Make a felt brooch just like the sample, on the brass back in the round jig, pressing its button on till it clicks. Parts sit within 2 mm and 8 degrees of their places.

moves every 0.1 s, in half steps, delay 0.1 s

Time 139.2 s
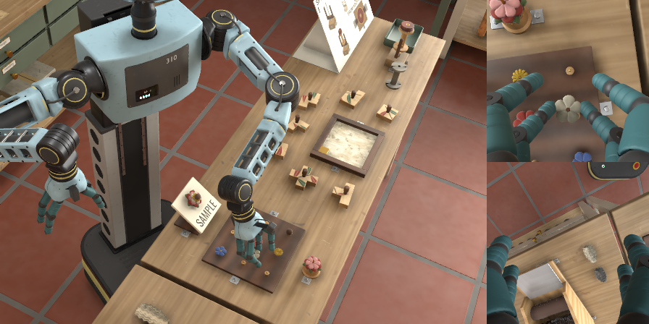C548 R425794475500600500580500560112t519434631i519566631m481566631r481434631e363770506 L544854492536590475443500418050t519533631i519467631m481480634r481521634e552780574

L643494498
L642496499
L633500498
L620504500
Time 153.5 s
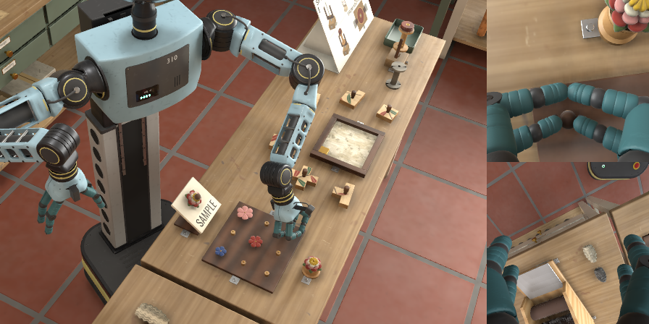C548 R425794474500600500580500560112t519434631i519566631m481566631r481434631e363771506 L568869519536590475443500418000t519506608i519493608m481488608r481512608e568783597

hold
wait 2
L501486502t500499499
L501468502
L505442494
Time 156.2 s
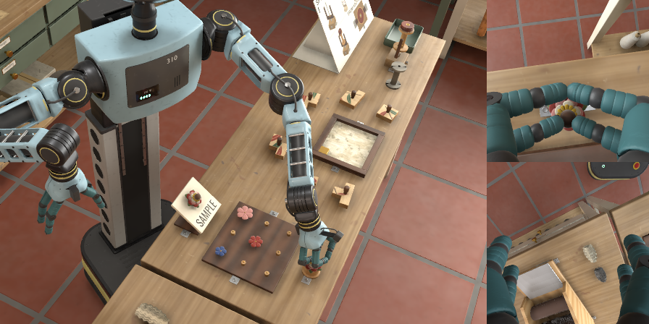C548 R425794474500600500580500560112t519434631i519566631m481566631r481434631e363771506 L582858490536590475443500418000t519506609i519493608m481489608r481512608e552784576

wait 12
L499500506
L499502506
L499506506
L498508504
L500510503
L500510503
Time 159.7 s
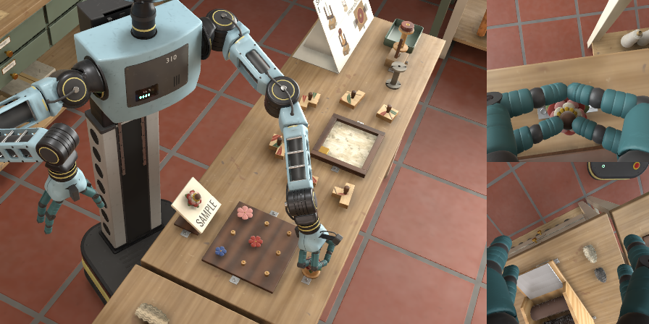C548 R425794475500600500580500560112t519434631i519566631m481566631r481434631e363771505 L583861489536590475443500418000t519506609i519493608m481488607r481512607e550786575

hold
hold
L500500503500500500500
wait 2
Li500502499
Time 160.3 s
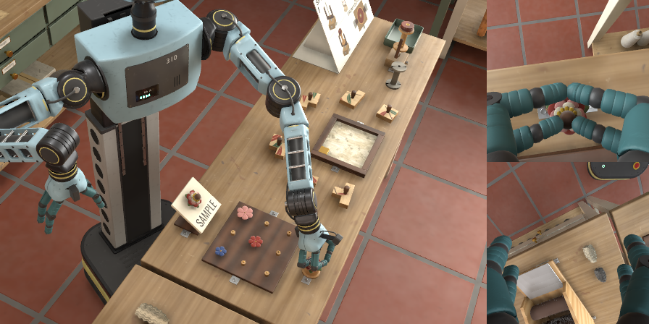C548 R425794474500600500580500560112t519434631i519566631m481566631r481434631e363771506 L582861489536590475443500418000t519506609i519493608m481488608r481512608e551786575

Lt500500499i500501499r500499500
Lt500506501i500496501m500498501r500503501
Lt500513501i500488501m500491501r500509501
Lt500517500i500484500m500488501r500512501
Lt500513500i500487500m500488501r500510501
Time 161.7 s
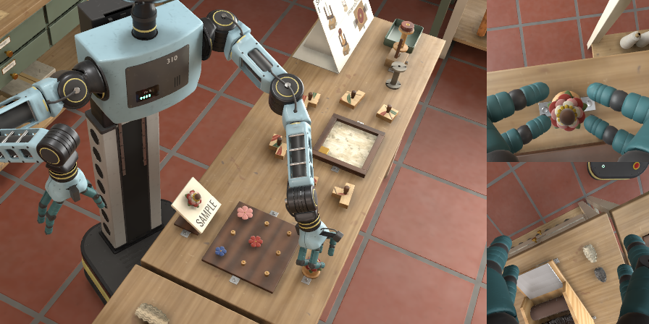C548 R425794474500600500580500560112t519434631i519566631m481566631r481434631e363771506 L582855490537590475443500418032t519524609i519476609m481476609r481524609e554782577

L470392530
L462396539
L457406540
L460424537
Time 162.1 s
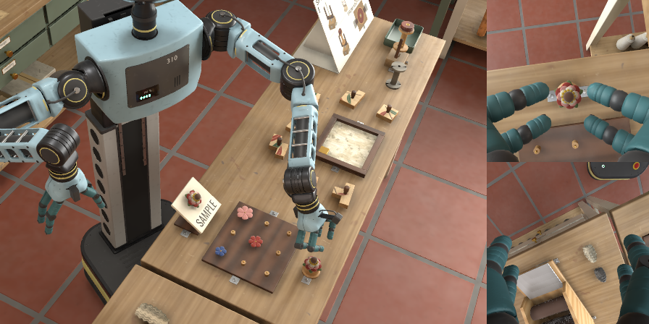C548 R425794474500600500580500560112t519434631i519566631m481566631r481434631e363771506 L578839494537589474443500418032t519524609i519476609m481476609r481524609e561772584

L469444528
L480466520
hold
hold
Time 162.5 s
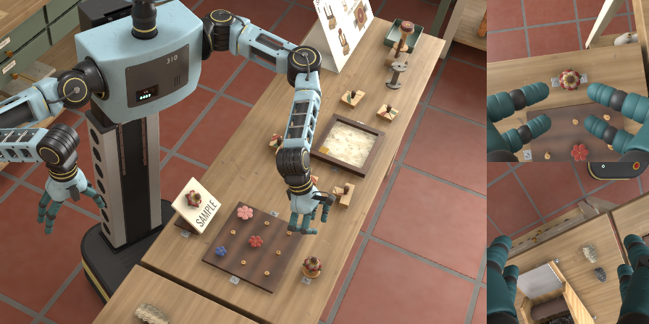C548 R425794474500600500580500560112t519434631i519566631m481566631r481434631e363771506 L573830498537589474443500418032t519524609i519476609m481476609r481524609e563769587

hold
hold
hold
hold
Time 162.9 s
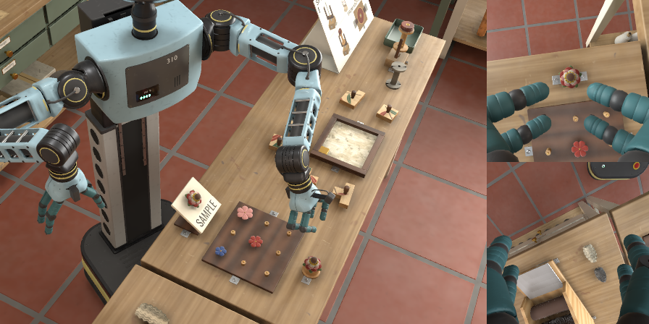C548 R425794474500600500580500560112t519434631i519566631m481566631r481434631e363771506 L573830498536590475443500418032t519524609i519476609m481476609r481524609e563768587

hold
hold
hold
hold
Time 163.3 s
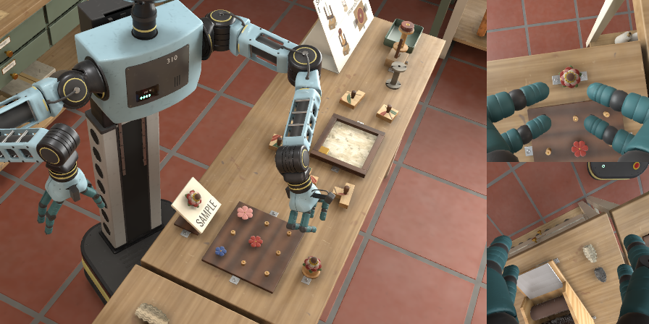C548 R425794474500600500580500560112t519434631i519566631m481566631r481434631e363771506 L573830498536590475443500418032t519524609i519476609m481476609r481524609e563768587

hold
hold
hold
hold
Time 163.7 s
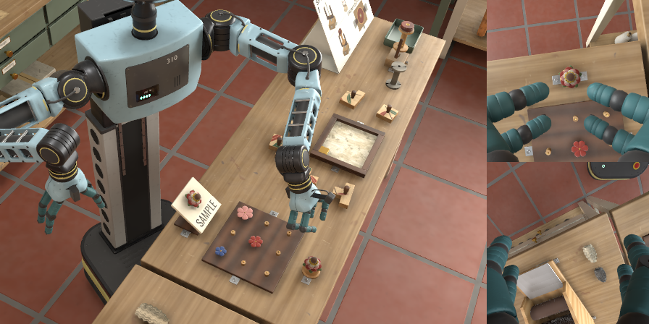C548 R425794474500600500580500560112t519434631i519566631m481566631r481434631e363771506 L573830498536590475443500418032t519524609i519476609m481476609r481524609e563768587

done
